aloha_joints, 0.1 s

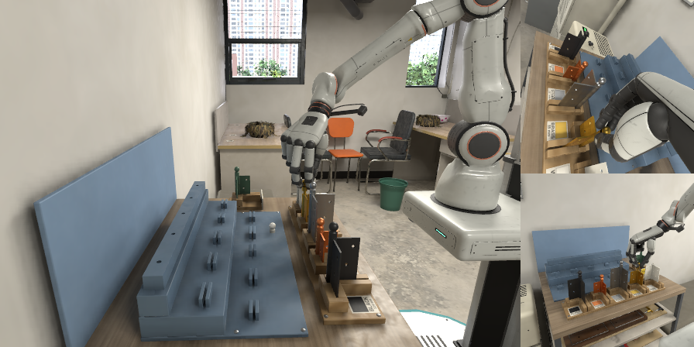R joints 20 2 125 36 61 -126, 516 -9 92, 8 4 -100, 57 82 7, 9, tips 22 48 176, 33 74 177, 8 83 178, -14 61 80, -31 59 72. Torso joints 485. Base. Camera 675 801 359, -3 -96 -29, -100 4 0
[0.354, 0.032, 2.186, 0.636, 1.065, -2.204, 0.07, 0.022, 0.048, 0.176, 0.033, 0.074, 0.177, 0.008, 0.083, 0.178, -0.014, 0.061, 0.080, -0.031, 0.059, 0.072, 0.485, 0.000, 0.000, 0.000]

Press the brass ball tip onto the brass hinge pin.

[0.320, 0.039, 2.109, 0.587, 1.098, -2.117, 0.32, 0.021, 0.033, 0.176, 0.034, 0.102, 0.177, 0.009, 0.100, 0.177, -0.014, 0.058, 0.088, -0.030, 0.056, 0.079, 0.485, 0.000, 0.000, 0.000]
